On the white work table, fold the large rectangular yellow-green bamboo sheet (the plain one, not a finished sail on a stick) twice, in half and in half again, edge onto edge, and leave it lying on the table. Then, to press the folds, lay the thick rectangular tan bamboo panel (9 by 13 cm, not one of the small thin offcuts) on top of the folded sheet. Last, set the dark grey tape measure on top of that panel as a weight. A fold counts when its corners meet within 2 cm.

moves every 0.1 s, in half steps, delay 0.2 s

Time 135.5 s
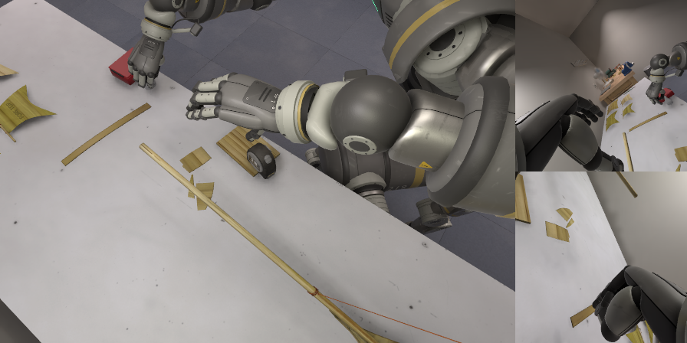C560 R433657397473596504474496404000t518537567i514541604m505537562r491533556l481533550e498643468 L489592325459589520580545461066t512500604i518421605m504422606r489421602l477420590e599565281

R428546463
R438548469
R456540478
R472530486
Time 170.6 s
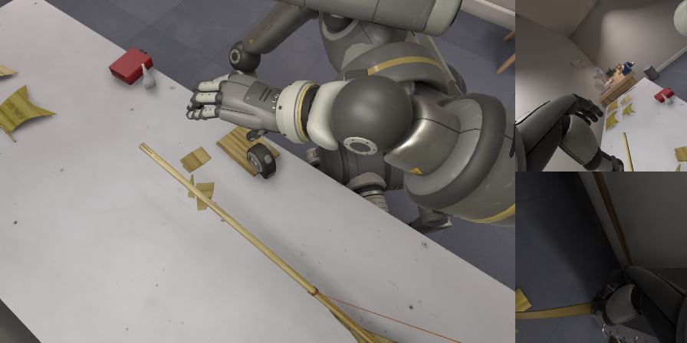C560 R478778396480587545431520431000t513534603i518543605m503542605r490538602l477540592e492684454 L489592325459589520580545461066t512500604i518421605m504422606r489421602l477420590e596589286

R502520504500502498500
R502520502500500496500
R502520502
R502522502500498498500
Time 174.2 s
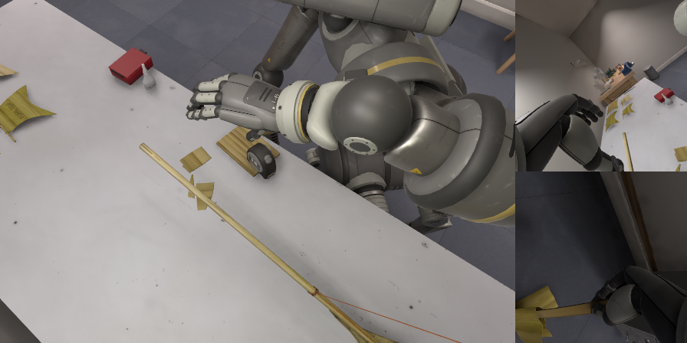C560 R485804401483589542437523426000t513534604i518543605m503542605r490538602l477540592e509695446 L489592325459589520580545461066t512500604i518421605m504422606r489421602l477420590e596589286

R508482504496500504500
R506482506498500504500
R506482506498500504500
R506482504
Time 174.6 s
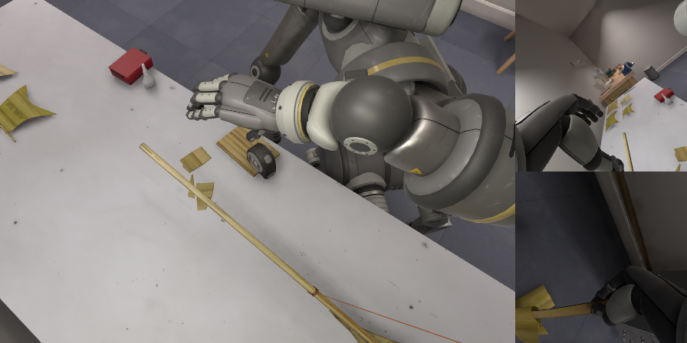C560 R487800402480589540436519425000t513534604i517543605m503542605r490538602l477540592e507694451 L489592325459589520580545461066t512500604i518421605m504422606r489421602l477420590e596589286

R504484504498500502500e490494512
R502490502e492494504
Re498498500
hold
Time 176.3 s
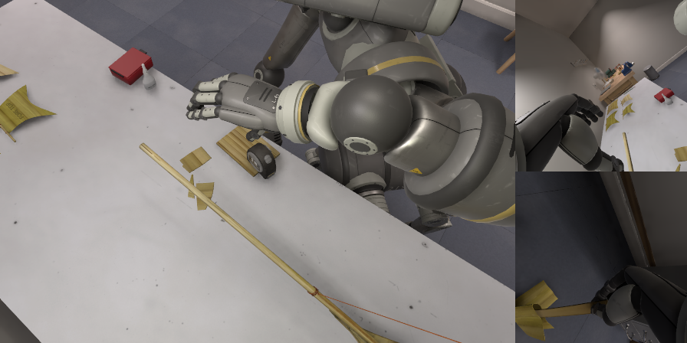C560 R486804404486588545428522434000t513534604i517543605m503542605r490538602l477540592e511696447 L489592325459589520580545461066t512500604i518421605m504422606r489421602l477420590e596589286

R492500516500536500500
R496500518500536500500
R496500516500536500500
R498500516500534500500
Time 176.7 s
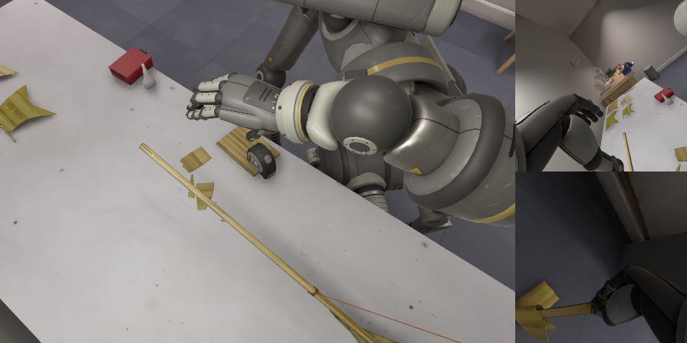C560 R486804408501588547412522459000t513534604i517543605m503542605r490538602l477540592e512696446 L490592325459589520580545461066t512500604i518421605m504422606r489421602l477420590e596589286

R500500516502534500500t503531482i497475483
R504500516502536500500
R504500514500534500500
R502500512500528500500
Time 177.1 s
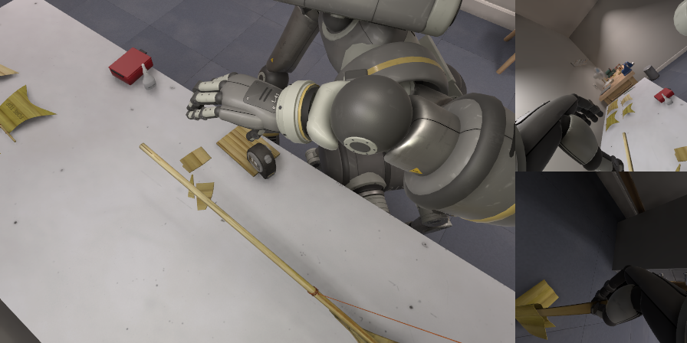C560 R486804411513588545404523484000t513534604i518542605m503542605r490538602l477540592e514697444 L489592325459589520580545461066t512500604i518421605m504422606r489421602l477420590e596589286

R502500508500520500500
R502500504
R502500502500502500500
hold
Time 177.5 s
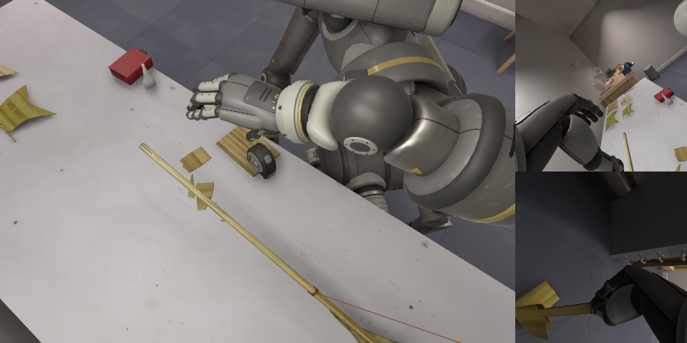C560 R487804413519588543403523496000t513534604i518542605m503542605r490538602l477540592e515698443 L489592325459589520580545461066t512500604i518421605m504422606r489421602l477420590e596589286

hold
R502498502500508500500e494496496
R504498504500516500500
R506500508500526500500
R512502512500534500500
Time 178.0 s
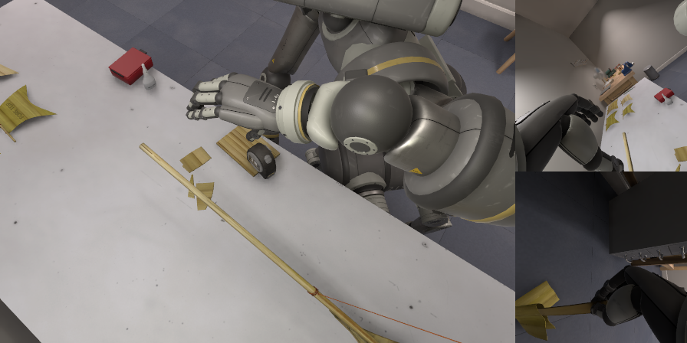C560 R487804413520588542403522500000t513534604i518542605m503542605r490538602l477540592e514697443 L490592325459589520580545461066t512500604i518421605m504422606r489421602l477420590e596589286

R514500512500536500500
R514500510500536500500
R512500508500538500500
R514500506500538500500
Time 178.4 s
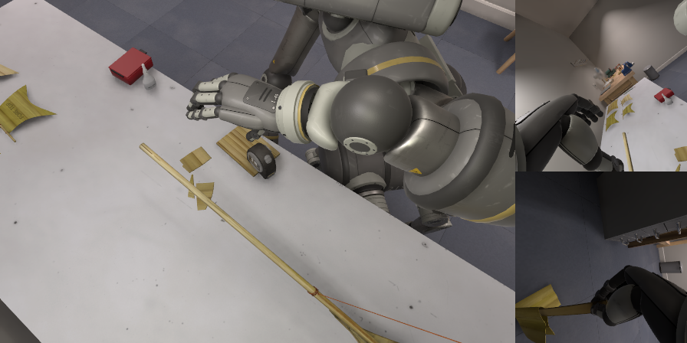C560 R490804415530588536406523524000t513534604i518542605m503542605r490538602l477540592e516698441 L489592325459589520580545461066t512500604i518421605m504422606r489421602l477420590e596589286

R516500508500536500500
R516500508500536500500
R516500504500538500500
R516500502500538500500
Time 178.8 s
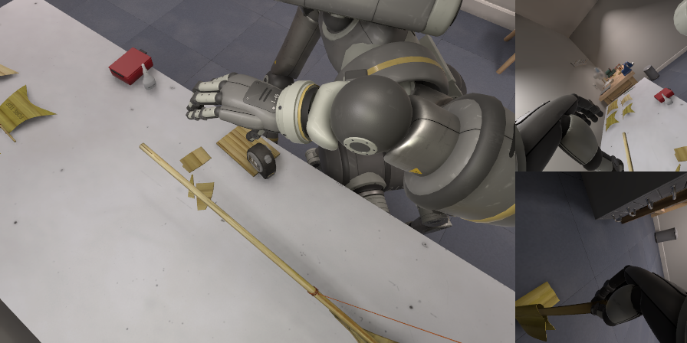C560 R494804417539588526416522550000t513534604i518542605m503542605r490538602l477540592e518698440 L489592325459589520580545461066t512500604i518421605m504422606r489421602l477420590e596589286

R516500502500536500500
R516500502500536500500
R518500500500538500500
R516500500500538500500
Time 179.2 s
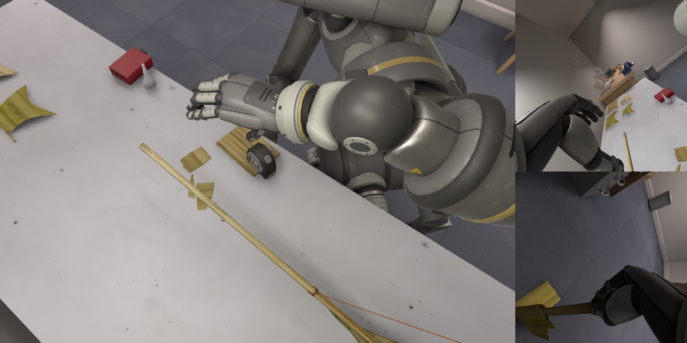C560 R498804417545588514433522571000t513534604i518542605m503542605r490538602l477540592e519698438 L489592325459589520580545461066t512500604i518421605m504422606r489421602l477420590e596589286

R516500498500536500500
R516500496500536500500e496500502
R516500494500538500500e496500502
R514500494500538500500
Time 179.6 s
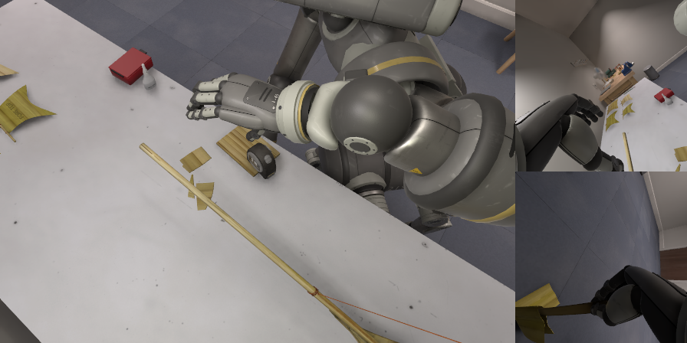C560 R501804416547588501456522587000t513534604i518542605m503542605r490538602l477540592e519698437 L489592325459589520580545461066t512500604i518421605m504422606r489421602l477420590e596589286

R514500494498536500500
R516500494500536500500
R514500492500538500500
R514500488500538500500
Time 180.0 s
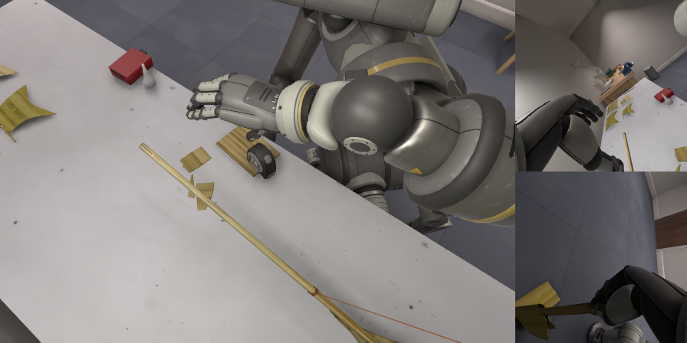C560 R505804414544589486486522596000t513534604i518542605m503542605r490538602l477540592e519699438 L490592325459589520580545461066t512500604i518421605m504422606r489421602l477420590e596589286

R512500490500536500500
R512500488500534500500
R510500490500528500500
R506500494498520500500
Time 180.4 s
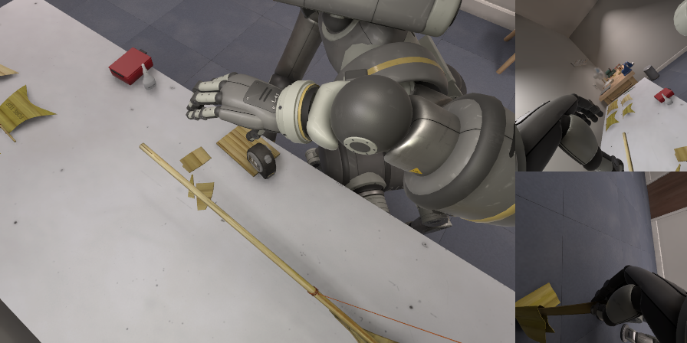C560 R507804412539589475510522597000t513534604i518542605m503542605r490538602l477540592e520699438 L489592325459589520580545461066t512500604i518421605m504422606r489421602l477420590e596589286

R502500498498512500500
hold
hold
R500500500
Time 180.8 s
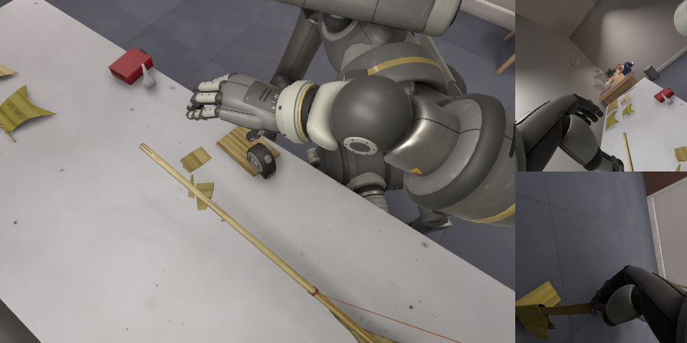C560 R508804410536588470523523594000t513534604i518542605m503542605r490538602l477540592e521700439 L489592325459589520580545461066t512500604i518421605m504422606r489421602l477420590e596589286

hold
hold
hold
R504500504498496500500
R508500506496492500500
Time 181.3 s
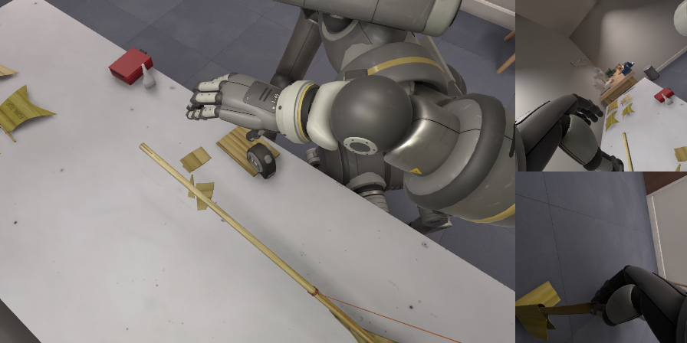C560 R508804410536588470523523595000t513534604i518542605m503542605r490538602l477540592e521700439 L489592325459589520580545461066t512500604i518421605m504422606r489421602l477420590e596589286

R508502508494490500500
R508502508494490502500i497476484
R508502510494490502500
R508502506494490500500
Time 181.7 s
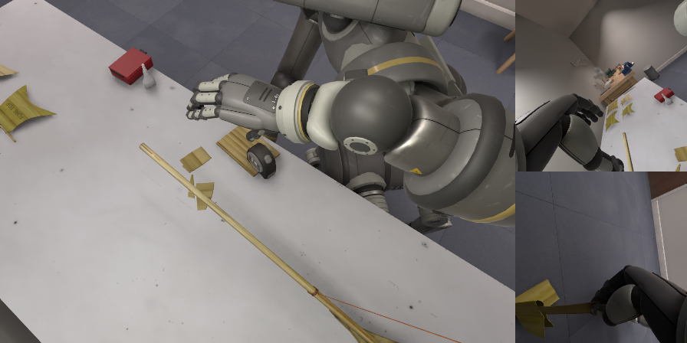C560 R510804412537587469515527595000t513534604i518542605m503542605r490538602l477540592e523701444 L489592325459589520580545461066t512500604i518421605m504422606r489421602l477420590e596589286

R504502504
hold
hold
hold
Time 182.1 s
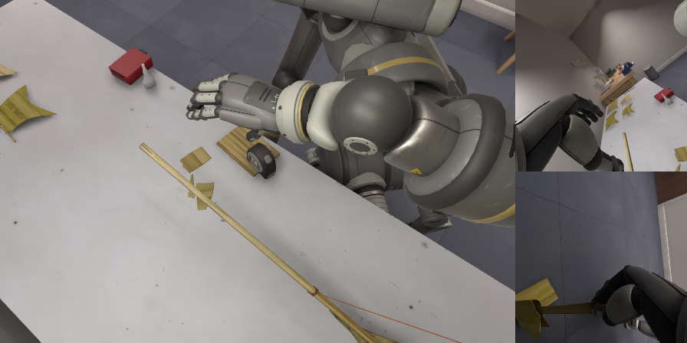C560 R511805413538587468512529595000t513534604i518542605m503542605r490538602l477540592e524701446 L489592325459589520580545461066t512500604i518421605m504422606r489421602l477420590e596589286

R502502506496498500500
R504506514492494500500e500500524
R506508522488494502500e504500538
R506508526484494504500
R510506536478496504500
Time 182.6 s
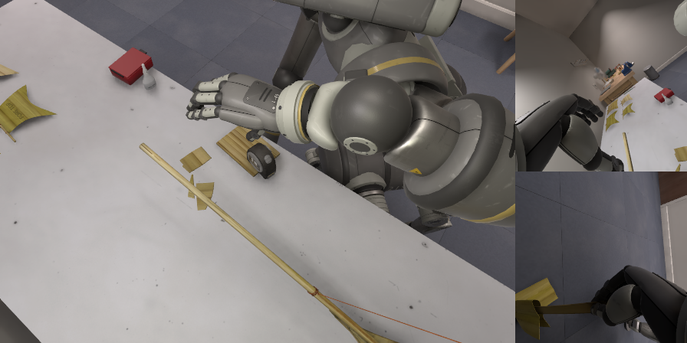C560 R512805415539586466509533594000t513534604i518542605m503542605r490538602l477540592e525701451 L490592325459589520580545461066t512500604i518421605m504422606r489421602l477420590e596589286

R508504542474500506500
R510506546474500506500
R512508546476500506500
R512510546476500506500
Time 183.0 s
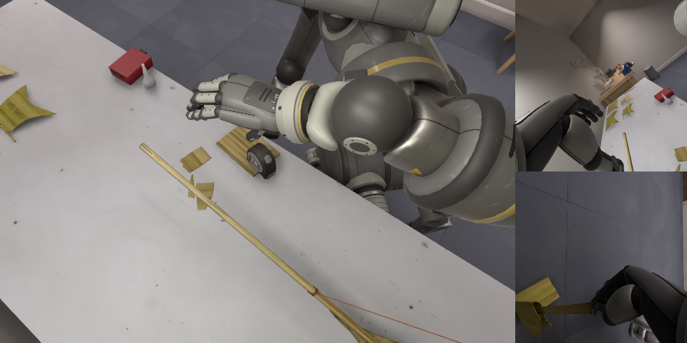C560 R514807422536580453506549587000t513534604i518542605m503542605r490538602l477540592e530701466 L489592325459589520580545461066t512500604i518421605m504422606r489421602l477420590e596589286

R510510544478500506500
R508508538480500506500
R508508530484500504500
R502506516492500502500
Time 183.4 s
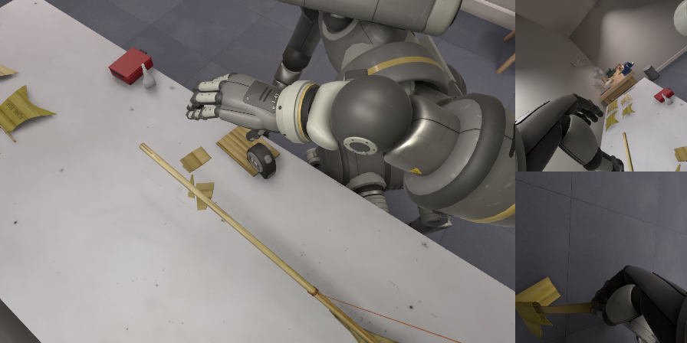C560 R516808432533573440503563578000t513534604i518542605m503542605r490538602l477540592e535699476 L489592325459589520580545461066t512500604i518421605m504422606r489421602l477420590e596589286

R502502504
R500500500
hold
hold
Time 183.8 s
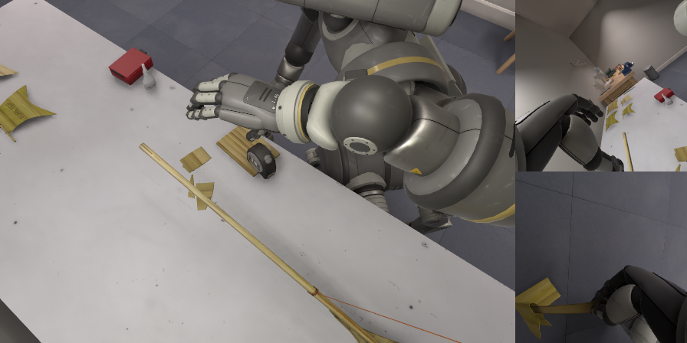C560 R517809434532570436502567574000t513534604i518542605m503542605r490538602l477540592e536699478 L489592325459589520580545461066t512500604i518421605m504422606r489421602l477420590e596589286

R502496504500498504500
R504494508498494508500t504532481
R510496512498494510500
R516496510496498512500e516492526
R524500512496504512500e522492526
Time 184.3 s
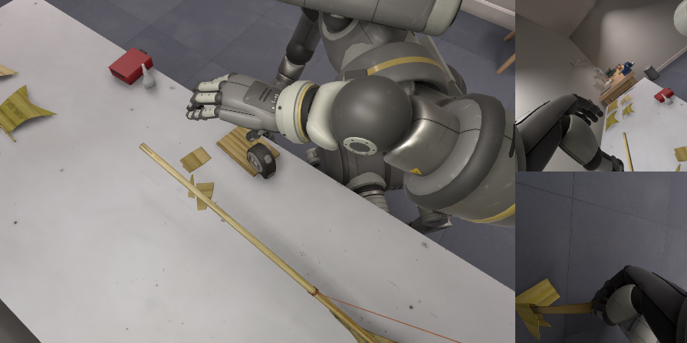C560 R517809436531571436497568574000t513534604i518542605m503542605r490538602l477540592e538698481 L490592325459589520580545461066t512500604i518421605m504422606r489421602l477420590e596589286

R526504510494508510500
R526506508494508508500
R520504504496508506500
R512502502498504504500
